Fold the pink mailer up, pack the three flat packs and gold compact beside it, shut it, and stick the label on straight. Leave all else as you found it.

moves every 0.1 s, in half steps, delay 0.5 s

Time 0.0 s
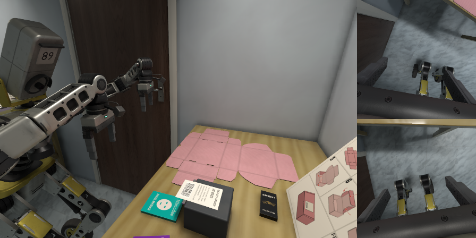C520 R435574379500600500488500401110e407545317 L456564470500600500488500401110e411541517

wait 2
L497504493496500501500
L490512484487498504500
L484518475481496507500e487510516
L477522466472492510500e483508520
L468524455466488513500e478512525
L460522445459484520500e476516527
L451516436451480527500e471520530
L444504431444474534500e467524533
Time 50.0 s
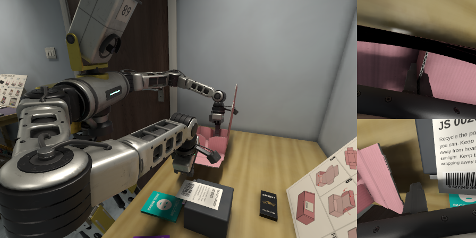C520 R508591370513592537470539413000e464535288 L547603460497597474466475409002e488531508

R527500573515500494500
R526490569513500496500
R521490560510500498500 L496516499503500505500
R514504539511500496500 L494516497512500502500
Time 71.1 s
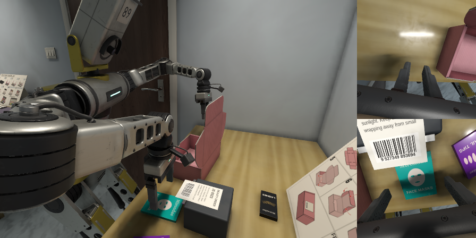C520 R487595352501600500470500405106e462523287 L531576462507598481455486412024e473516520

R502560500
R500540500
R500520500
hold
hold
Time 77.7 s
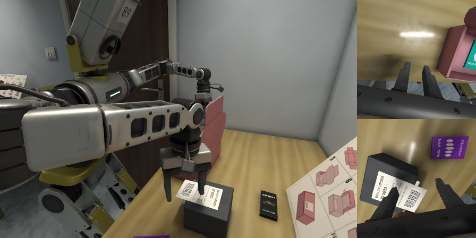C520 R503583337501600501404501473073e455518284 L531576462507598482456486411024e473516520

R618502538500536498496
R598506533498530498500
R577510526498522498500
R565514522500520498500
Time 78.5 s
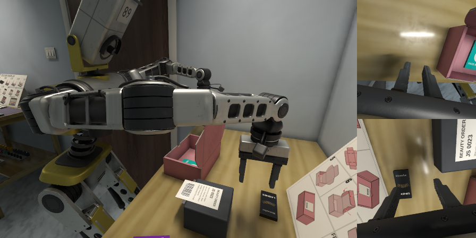C520 R554583350499600500405499530066e488520319 L531576462507598482456487411024e473516519

hold
hold
R500502500
hold
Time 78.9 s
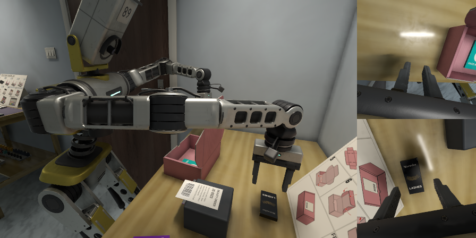C520 R564591353499600500409499541066e494528337 L531576462507598482456486411024e473516519

hold
R504518499
R510544500
R508546503
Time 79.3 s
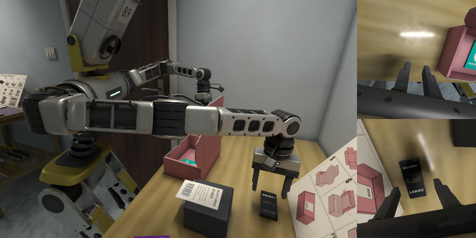C520 R565595354500600500409500541066e495532340 L531576462507598482456486411024e473516519

R502522502
hold
hold
hold
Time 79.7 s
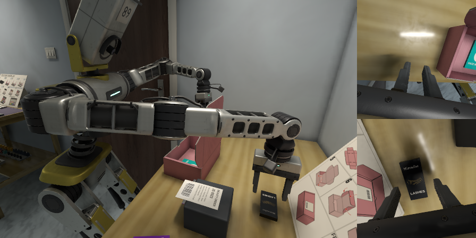C520 R566598353500600500409500541066e495533341 L531576462507598482456486411024e473516519

R504510501507502497500
R506516503513502494500
R502520500
R500518500
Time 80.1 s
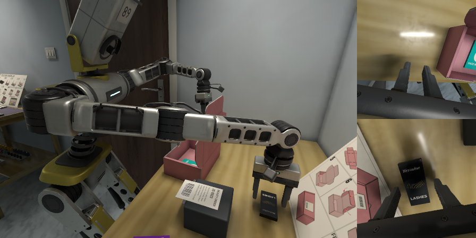C520 R566602353500600500409500541066e495539349 L531576462507598482456486411024e473516519

R500514502
hold
hold
R500498500500500500470
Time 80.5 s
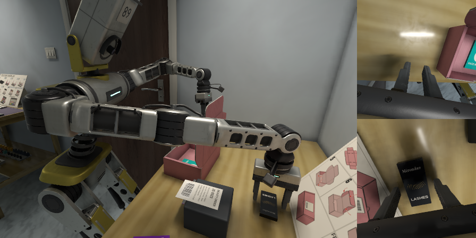C520 R567605354503600505409500542066e495539345 L531576462507598482456486411024e473516520

hold
hold
hold
hold
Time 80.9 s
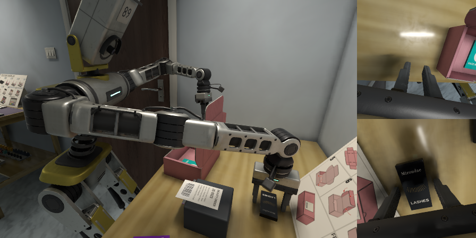C520 R567607354503600506409500542066e495540345 L531576462507598482456486411024e473516519

R500500500500500500493
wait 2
R500454500
R498408500
R490386497500498498500
R479400495500494500500
R459434488500488502500
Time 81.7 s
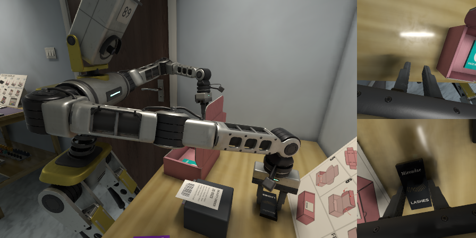C520 R567607354503600506409500542043e495540344 L531576462507598482456486411024e473516519

R442470483500482502500
R432488480500478502500e462466415
R421494476500476502500
R399498471500470502500
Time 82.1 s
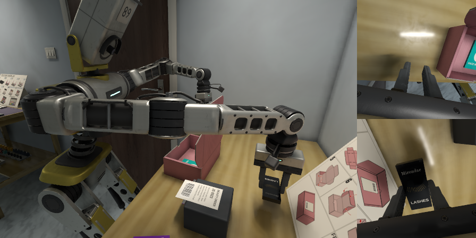C520 R566589354504600505409501541043e494530336 L531576462507598481456486411024e473516519

R380502466498464502500
R372502464498460502500
R370502464498458502500
R370502462498460502500
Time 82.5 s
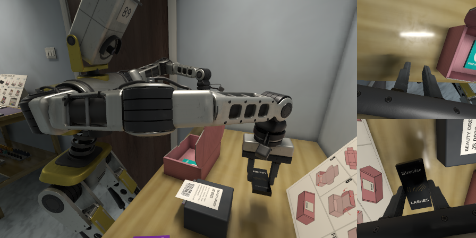C520 R553582350503600505404501528043e488520319 L531576462507598481456486411024e473516519

R371502472497458504500e411504434
R373502497497456504500e428502455
R384502533497456504500e461500478
R409502577500458502500e513492510
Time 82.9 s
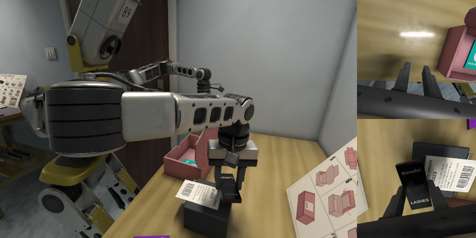C520 R528582342502600504400502501043e474516298 L531576462507598481456486411024e473516519

R439500610500460502500e562480542
R464500628500460502500e595476569
R490502630502458502500e604478590
R530502624502456500500
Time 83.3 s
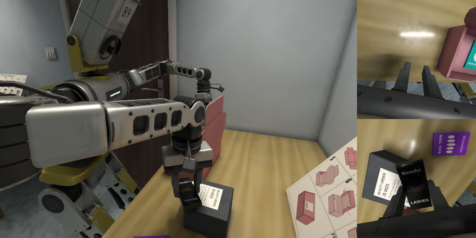C520 R504582338501600503403501474043e456517284 L531576462507598481456486411024e473516519

R561502618502456500500
R578502615502458500500
R579508609502460500500
R570520598502464498500
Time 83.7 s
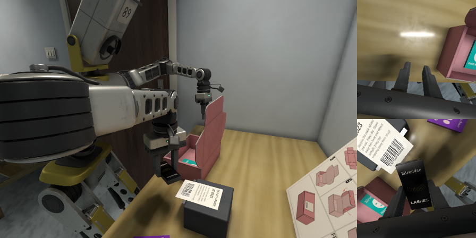C520 R489582362499600501418500443043e466514291 L531576462507598482456486411024e473516519

R553526575502472498500e532520580
R531516539
R512506512500496498500
hold
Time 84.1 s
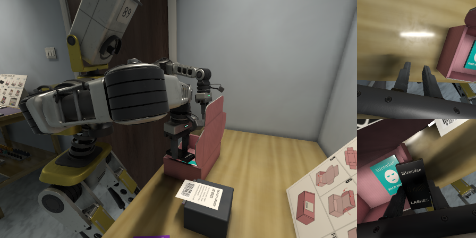C520 R501582387498600501439499421043e484513314 L531576462507598482456487411024e473516519

hold
hold
R502530498
R504560499
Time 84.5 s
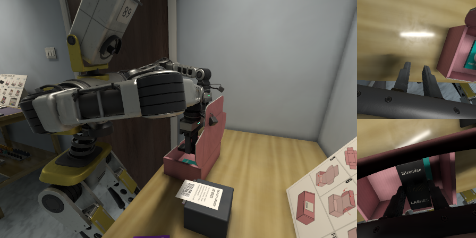C520 R510586399498600501453500412043e492517330 L531576462507598482456486411024e473516519

R504574499
R504568499500498500500
R502552498
R500532500
R498516500
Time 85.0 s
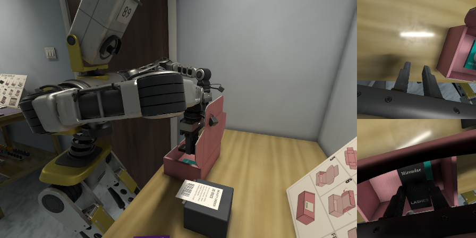C520 R510588399498600501453500412043e492518331 L531576462507598482456486411024e473516519

R500504500500500500514
R500502500500500500511
hold
hold
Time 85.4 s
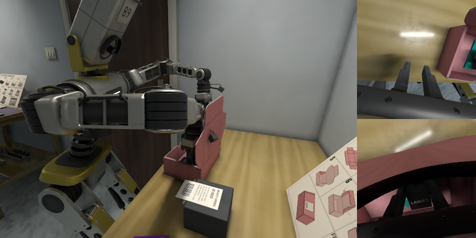C520 R511602399498600501453500411043e493526332 L531576462507598482456486411024e473516519

hold
hold
R500454500
R500412498
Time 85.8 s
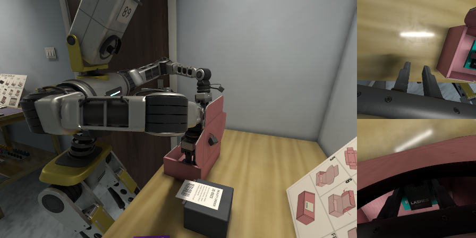C520 R511604399498600501454500411056e493527332 L531576462507598482456486411024e473516519

R492398485500498500500
R479414466500494500507
R457448437500486500500e468462430
R439482410500480500505e455478406
R431498396500478500500
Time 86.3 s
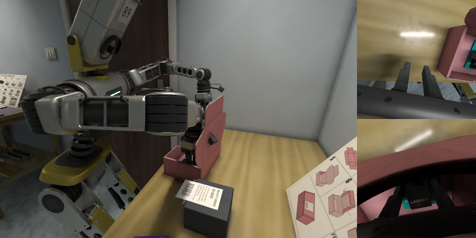C520 R511601399498600501454500411054e493525332 L531576462507598482456486411024e473516519

R429502394500478500504
R435502393498478500500
R444502388498478500500
R457502382498478500500e393516405
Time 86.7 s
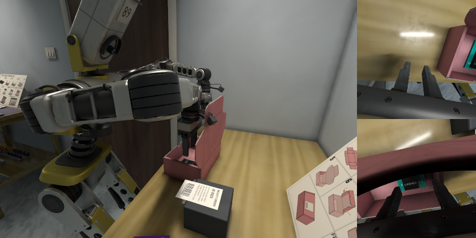C520 R507583392499600501458501409061e489515322 L531576462507598481456486411024e473516519

R470502378498478502504e382518413
R478500377498476500500
R482502376498476500500
R482512376498478500500
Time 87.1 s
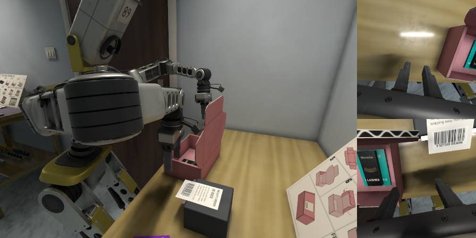C520 R492583369500600501474501404071e475515300 L531576462507598481456486411024e473516520

R485526384498480500500
R490554422498486502500
R496574461498494502503
R498554488
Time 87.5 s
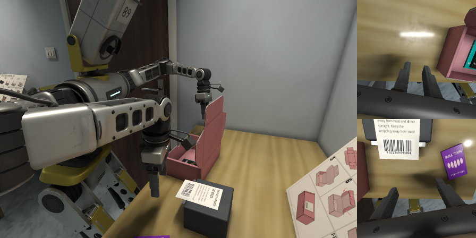C520 R485583344500600501490501400075e450520281 L531576462507598481456486411024e473516520

R499520496
hold
hold
hold
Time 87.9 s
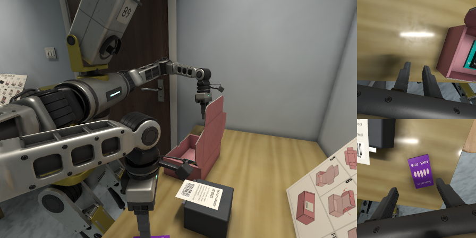C520 R482588322501600501504501400075e427528274 L531576462507598481456486411024e473516520

hold
R504532499
R507560497
R505560497
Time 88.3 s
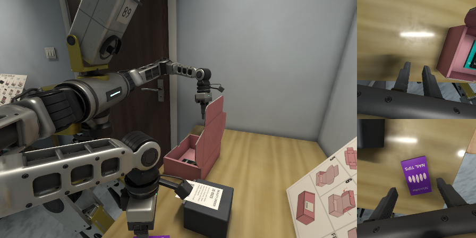C520 R482595320500600500505500400078e427530274 L531576462507598482456486411024e473516520

R502538498
R500518500
hold
hold
R500500500500500500469
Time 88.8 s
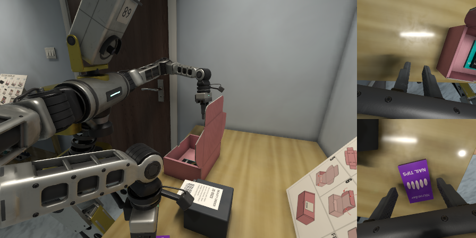C520 R483604320500600500505500400078e429531274 L531576462507598482456486411024e473516519

hold
hold
hold
hold
R500500500500500500493
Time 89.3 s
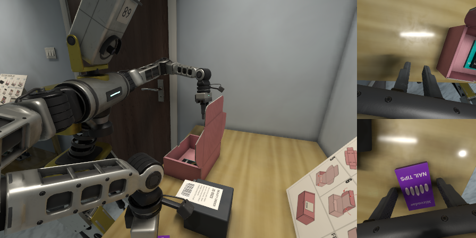C520 R483607319500600500505500400078e430531274 L531576462507598482456486411024e473516519

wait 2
R500458500
R500416500
R499398504
R502404514500504500500
R505426547500510500500e539470508
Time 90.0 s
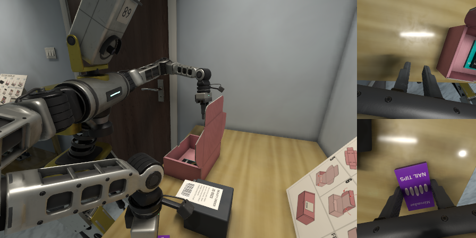C520 R483607319500600500505500400053e430531275 L531576462507598482456486411024e473516519

R510452582500514502500e579458514
R512476607500518502500e605454526
R514494619502520500500e619458542
R514502621502522500500e625464559
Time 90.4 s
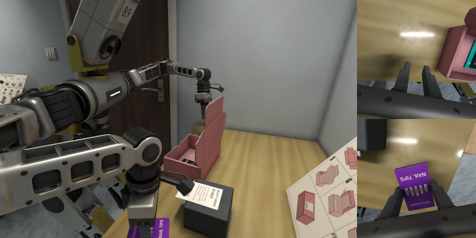C520 R483590320501600500504500400053e427530274 L531576462507598482456486411024e473516519

R518502622502522500500e622468573
R526502619502522500500e616474588
R539502617502522498500e605482597 L500500500
R554502611502522498500e590488599
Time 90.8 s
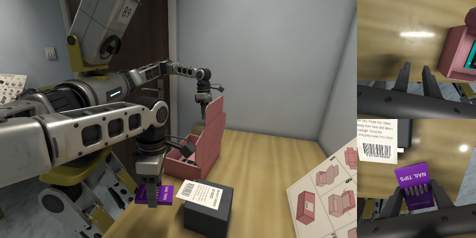C520 R485582338500600499493499400053e442522277 L531576462507598482456487411024e473516519

R563502605502522498500
R569500604502522498500
R570504602500520498500
R561514590500518500500
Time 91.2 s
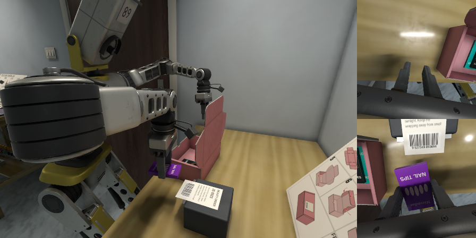C520 R489582364500600499477499403053e468515293 L531576462507598482456487411024e473516519

R550524572502516498500
R532520541502510498500
hold
hold
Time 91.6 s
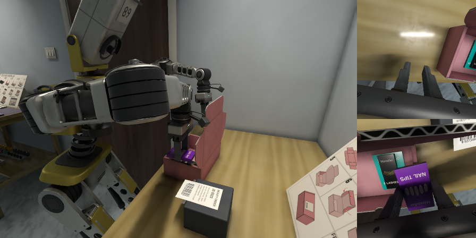C520 R502582386500600500462500408053e485513315 L531576462507598482456487411024e473516519

hold
hold
hold
R502524500
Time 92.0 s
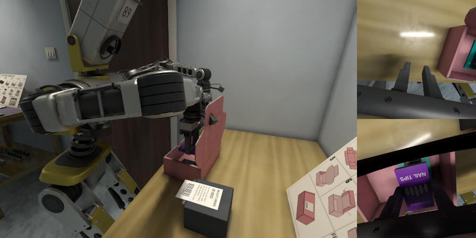C520 R511586399500600500453500412053e492517331 L531576462507598482456486411024e473516519

R502548500
R500560498e505526505
R500556498e505520509
R500544500e503520505
R500530500
